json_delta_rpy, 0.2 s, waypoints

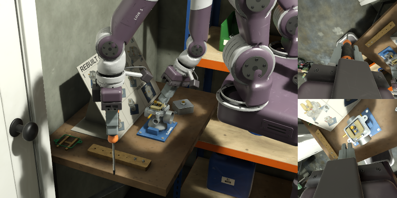R 399 -5 157, 38 21 -90, -28 -90 -33, 4. L 320 392 280, -1 0 -100, 61 -79 0, 32. Base. Camera -231 1104 852, 46 -74 -48, -84 -54 3

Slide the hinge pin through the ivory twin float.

{"right": {"position": {"x": 2.3, "y": -48.5, "z": 6.3}, "rotation": {"roll": -1.2, "pitch": 9.3, "yaw": -20.8}, "grip": 0.06}, "left": {"position": {"x": 0.6, "y": -0.7, "z": 0.4}, "rotation": {"roll": 0.1, "pitch": 0.0, "yaw": 0.0}, "grip": 0.25}, "base": {"forward": 0.0, "left": 0.1, "turn_left": 0.0}}
